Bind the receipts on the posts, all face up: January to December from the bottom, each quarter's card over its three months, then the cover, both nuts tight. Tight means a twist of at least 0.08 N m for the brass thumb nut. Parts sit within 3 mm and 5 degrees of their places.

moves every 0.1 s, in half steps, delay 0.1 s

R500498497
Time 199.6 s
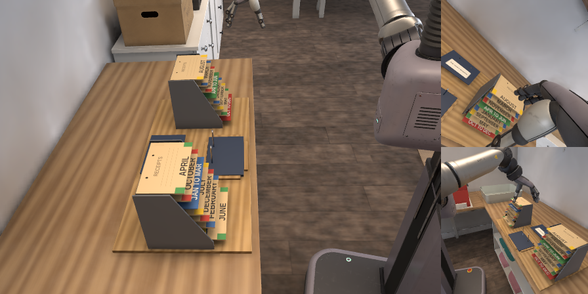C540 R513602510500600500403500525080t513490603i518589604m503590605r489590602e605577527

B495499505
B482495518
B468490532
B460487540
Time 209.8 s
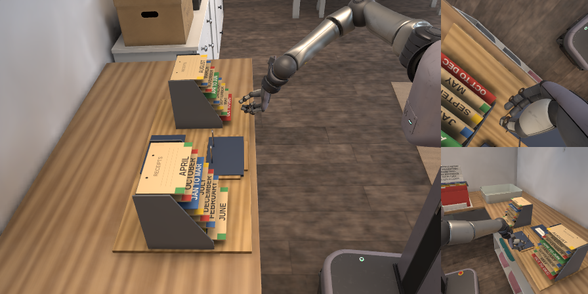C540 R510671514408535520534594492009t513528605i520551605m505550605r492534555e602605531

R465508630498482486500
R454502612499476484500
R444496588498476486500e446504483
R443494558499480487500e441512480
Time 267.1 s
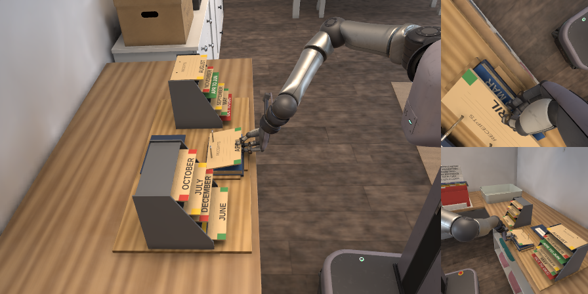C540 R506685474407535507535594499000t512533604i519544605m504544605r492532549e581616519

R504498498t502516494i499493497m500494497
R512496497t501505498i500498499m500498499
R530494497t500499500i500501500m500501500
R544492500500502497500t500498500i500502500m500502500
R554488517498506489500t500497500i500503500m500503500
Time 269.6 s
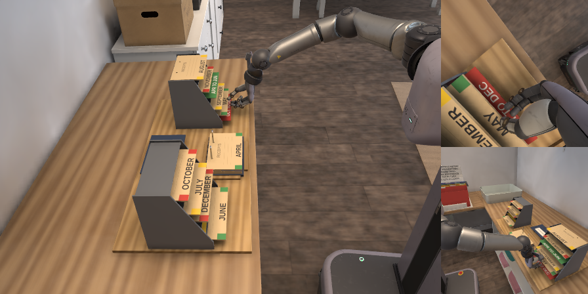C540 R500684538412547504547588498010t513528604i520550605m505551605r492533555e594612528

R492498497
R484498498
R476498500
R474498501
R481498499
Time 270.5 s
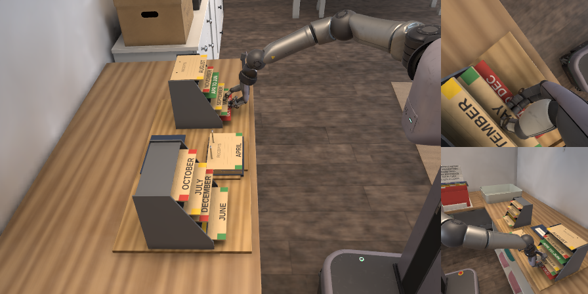C540 R496684538412547504547588498010t513528604i520550605m505551605r492533555e590613525

Rt500503500i500496500m500497500
Rt500504500m500496500
Ri500495500m500496500
Rt500504500i500495500m500496500
Rt500499500i500497500m500496500
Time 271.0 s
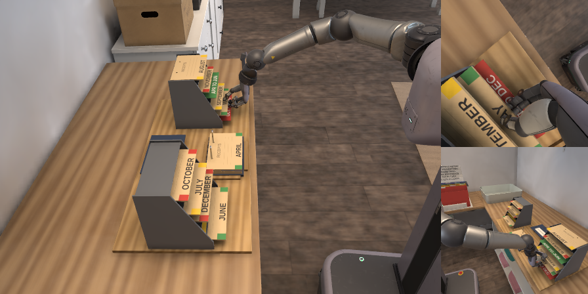C540 R496684538412547504547588498004t513530604i520547605m505547605r492533555e590613525

Rt500501500m501500500
Rt501510497i498495498m500497498r500501499
Rt502519492i498492496m500494496r500500498
Rt503523490i497489495m499491495r500500497
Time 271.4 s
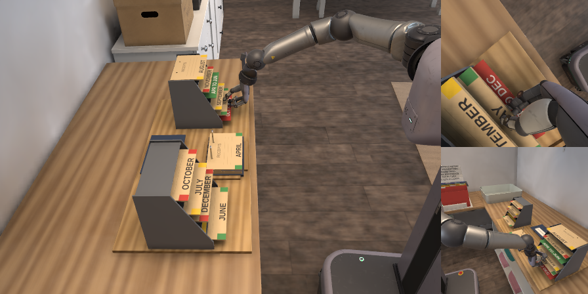C540 R496684538412547504547588498001t513531604i520545606m505545605r492534555e590613525

hold
R503498500500500503500t502520491i497488495m499490495r500500498
R513498499501500506500r500500498
R526500499502500511500r500500498
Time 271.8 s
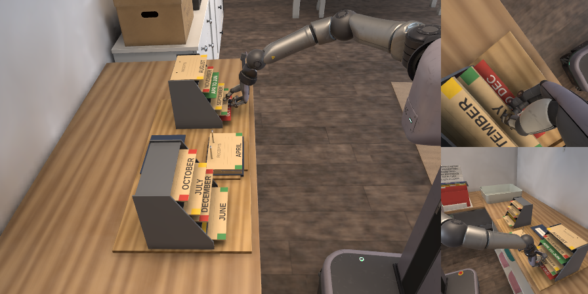C540 R496684538412547504546589498000t513533604i520545605m506545605r492534552e590613525

R544500497502500518500
R562500496502500524500i497489495r500500498
R588498494502500531500
R610498491501498536500
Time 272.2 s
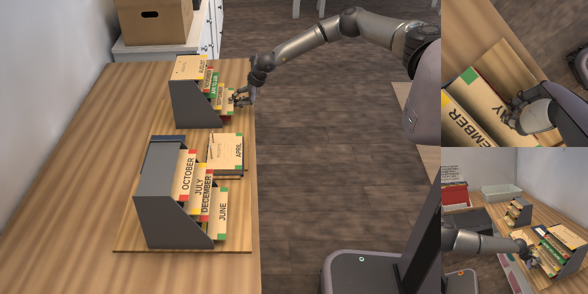C540 R501684539408540504539592499000t513533604i521544605m506545605r492534550e597612529

R628498486501498536500r500501499
R631498479499498532500
R606494448501498523500
R571488415500498517500t503521490i497491496r499501499
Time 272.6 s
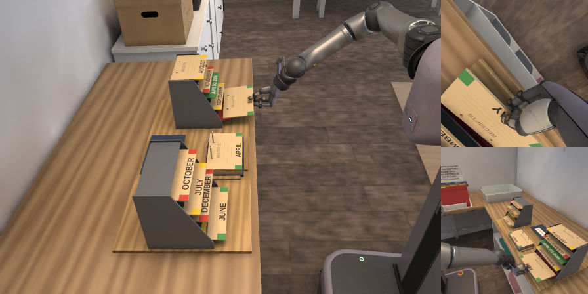C540 R521684537402520504520598500000t513532604i521543605m506544604r492535548e618611534

R531482385499498512500
R502480371500500510500
R488478366
R482476364501500506500
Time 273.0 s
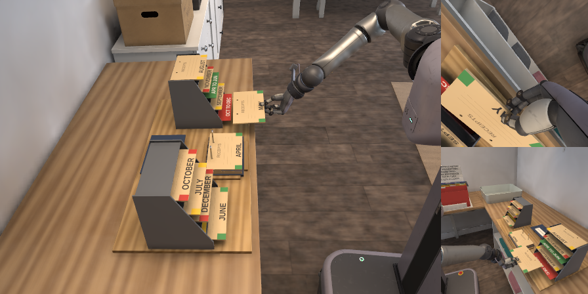C540 R527681520401514504514599500000t513532604i521543605m506544604r491535547e626610534

R482474364499500504500
R482474364499500504500
R485478363499500504500e419522489
R487482365e413526484
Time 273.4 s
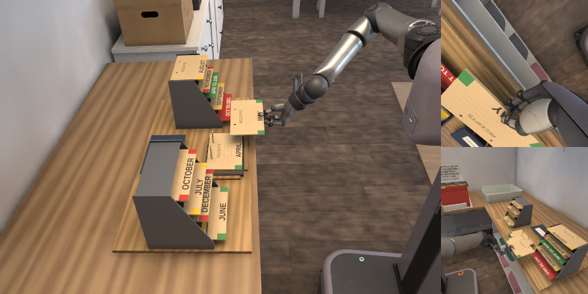C540 R525677499401512504512599500000t513532604i521543605m506544604r491535547e617612534

R488488376500500503500e412530478
R490492391e415528474
R493494414e432524475
R495496435t504521490r500501499
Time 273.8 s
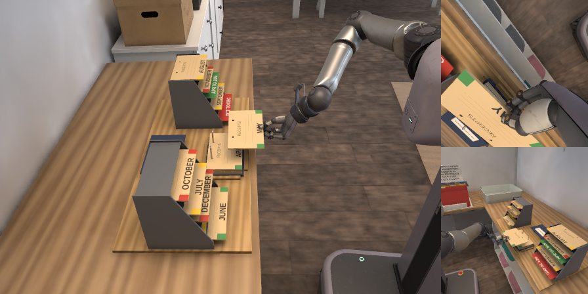C540 R523676480401510504510599500000t513532604i521543605m506544604r491535547e603616531

R498498459
hold
hold
hold
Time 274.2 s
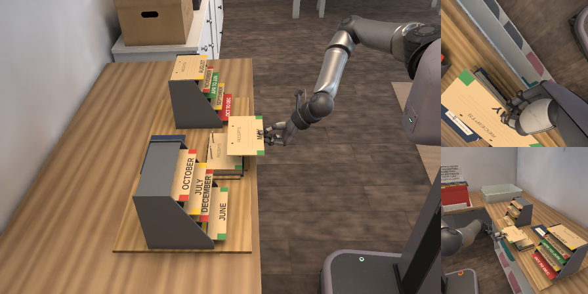C540 R523675474401510504510599500000t513532604i521543605m506544604r491536546e597618528

hold
Rr500498501
hold
Rr500498501
Rr500498501
hold
Rr501498501
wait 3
R477492498492500497500
R451488499486500495500
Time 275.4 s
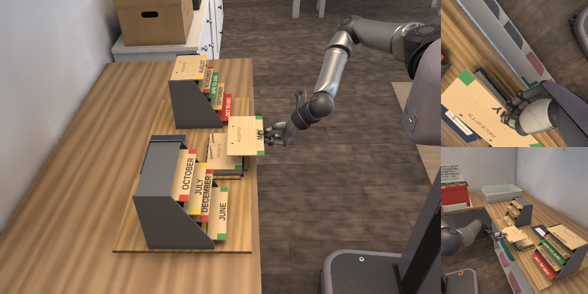C540 R523676474401510504510599500000t513532604i521543605m506544604r492532549e596618528

R431488500485500497500
R426494501
R436500500
R446504500
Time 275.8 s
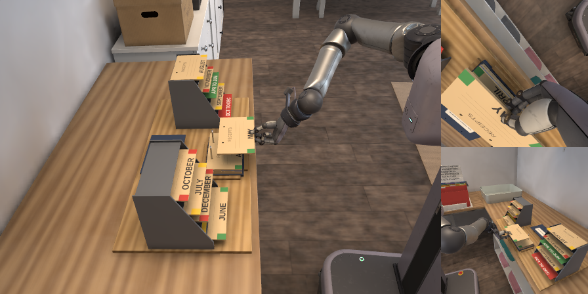C540 R514674474401513503512599493000t513532604i521543605m506544604r492532549e593617527

R463506500
R476508500
R488508499
R496510499
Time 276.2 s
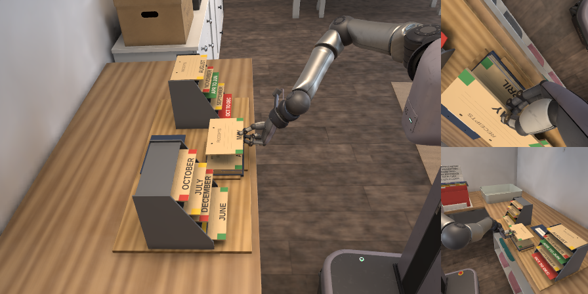C540 R507675474401512503512599492000t513532604i521543605m506544604r492532549e589617524

R500512497
R501512498
hold
hold
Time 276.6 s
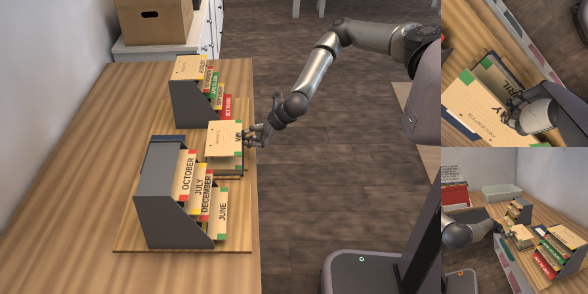C540 R506677474401513503512599492000t513532604i521543605m506544604r492532549e588618524

hold
R500500497
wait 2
R500506500500500493500
R500512500501500486500
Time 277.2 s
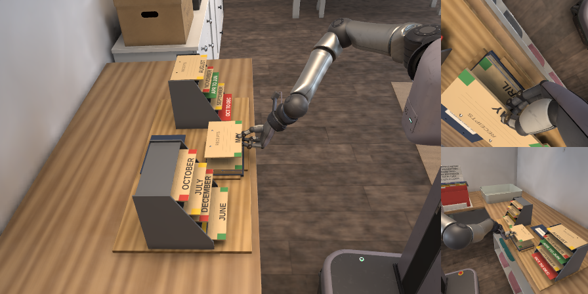C540 R506678474401513503512599493000t513532604i521543605m506544604r492532549e588618524

R498518499500500480500
R500520497499500477500
R497522498499500477500
R497520498499500477500
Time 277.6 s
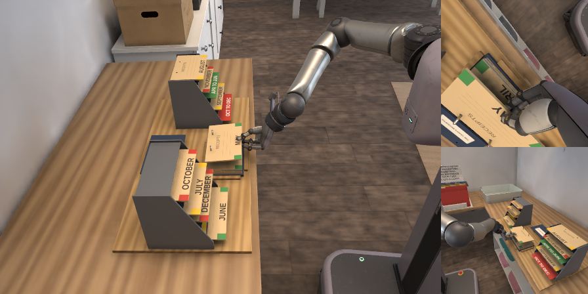C540 R506680474402520503519598493000t513532604i521543605m506544604r492532549e586617523

hold
hold
hold
hold
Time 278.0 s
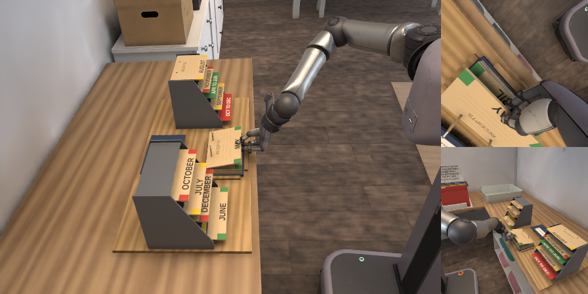C540 R506684474405531503530595492000t513532604i521543605m506544604r492532549e584616521

hold
R506498499t502511496i498495498m499495498
R512498497t499500500i500499500m500499500
R528494495t500499500i500502500m500502500
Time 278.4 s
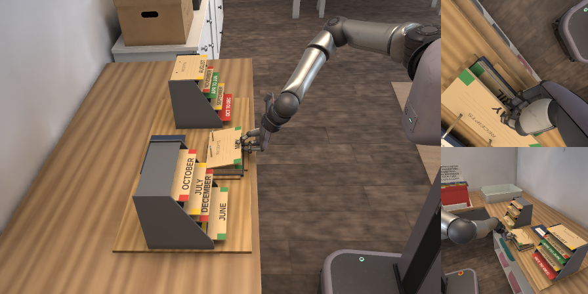C540 R506684474405531503531595492000t513532604i521543605m506544604r492532549e584616521

R543492492502500501500t500498500i500503500m500503500
R551492480509500509500t500497499i500504499m500504499
R548492468514498518500t500498500i500503500
R533496447522498528500t500499500i500504500m500503500r500501503e486540482
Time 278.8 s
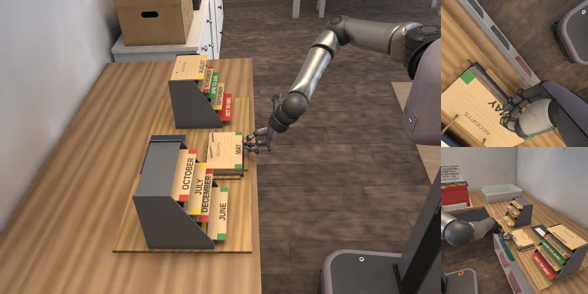C540 R511683473405530503530595493005t513529604i521546605m506547604r492532549e586616523

R518500427525496533500i499503501r500501504
R506502399524498532500m499502501r500501504
R500504377521498525500m499501501r500501504
R498506363516498516500i499501500
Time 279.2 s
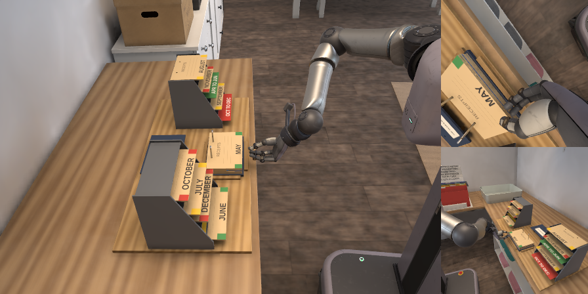C540 R515683461401513504513599507009t513528604i521550605m506551605r492533553e582622518

R494508358511498505500
R490508357505500496500
R484508358501502488500
R476506362495502479500
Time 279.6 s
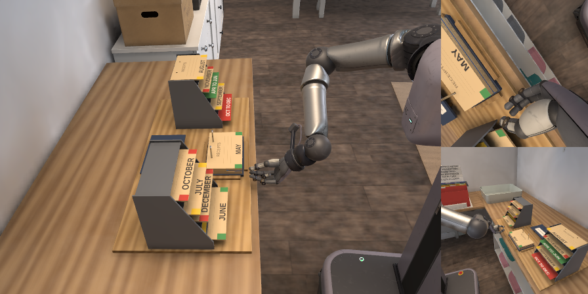C540 R514684439401509505509599513010t513528604i520551605m505551605r492533555e569630501

R468506371488502469500
R460508388484504464500
R453510407482502460500
R447512430482502463500
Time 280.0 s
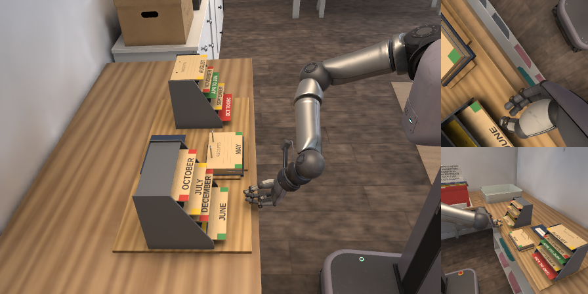C540 R509686420403525506525597507010t513528604i520551605m505551605r492533555e561633483

R445514450483500468500
R449514468488500476500
R460512481492500484500
R475508490494500491500
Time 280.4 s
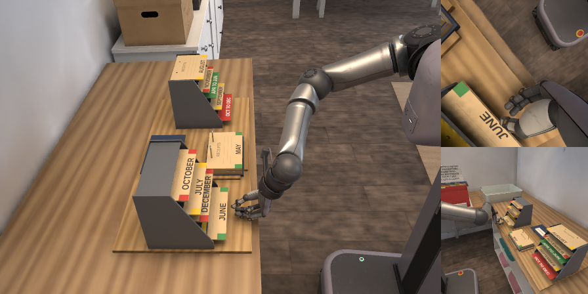C540 R501689411409541504541591500010t513528604i520551605m505551605r492533555e559633473

hold
R497500498
hold
hold
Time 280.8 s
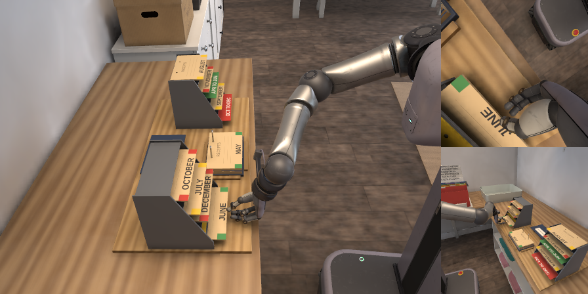C540 R499690410410544503544590498010t513528604i520551605m505551605r492533555e559633471

R492498501
R482498502502500501500
R474498501
R474498501
R483500500
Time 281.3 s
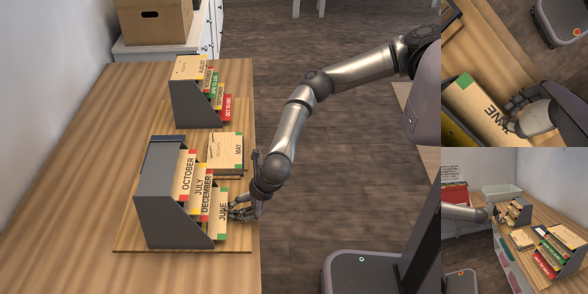C540 R496690411410544503544590498010t513528604i520551605m505551605r492533555e558632470

hold
hold
R500498500
hold
hold
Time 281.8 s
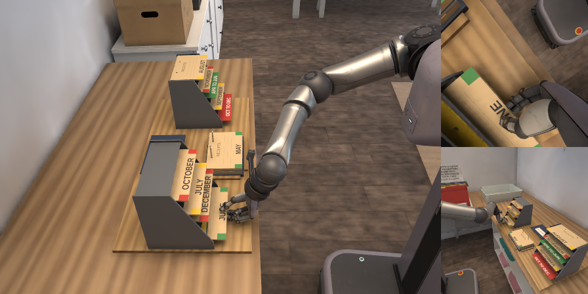C540 R494690411410544503544590499010t513528604i520551605m505551605r492533555e558632469

Rt500504500i500495500m500495500
hold
Ri500495500m500495500
Rt500504500i500494500m500495500
Rt500503499i500498499m500498499
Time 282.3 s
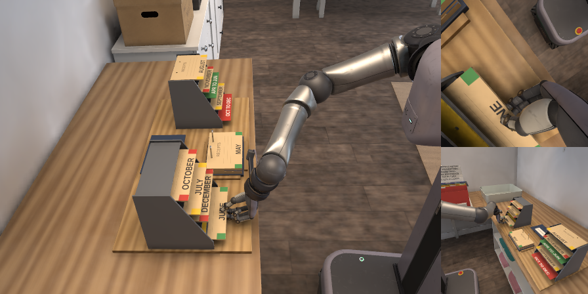C540 R494690411410544503544590499003t513531604i520547606m505546606r492533555e558632469

Rt501512496i499495497m499495497r500501499
Rt502520491i498492495m499492494r500500497
Rt502521490i497490495m499491494
Ri497489496m499490495r500500498
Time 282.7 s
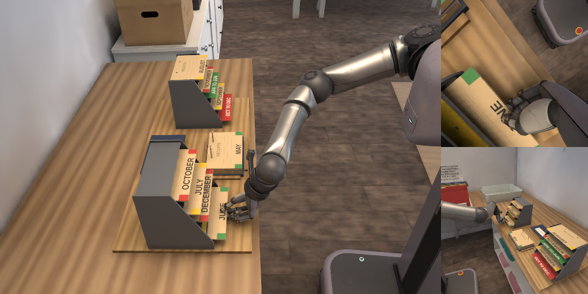C540 R494690411410544503544590499000t513534604i520545605m505546605r492534553e558632469

Rt502519492m500489495r500500498
R507500500500500503500t503518492i498488495m500489494r500500498
R518498498501500506500r500500498
R534498497502500514500e509514519
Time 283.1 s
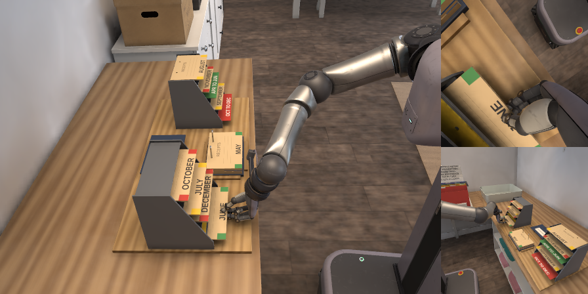C540 R494690411410543503543590499000t513534604i520545605m505545605r492534551e558632469

R555496495502500521500i498490495r500500498
R579494493502500528500
R603492493501500533500
R623492493501500530500m501490495r499501499
